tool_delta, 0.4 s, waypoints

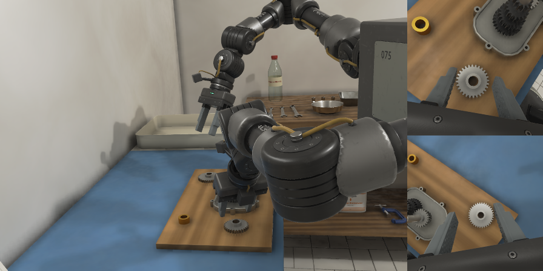R -19 338 1201, -40 87 -30, -60 0 80, 54. L 39 444 885, -14 85 51, 96 0 27, 54. Camera 511, -2 28 96, 100 8 0

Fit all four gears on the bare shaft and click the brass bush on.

R500500500 L492501515500500500484
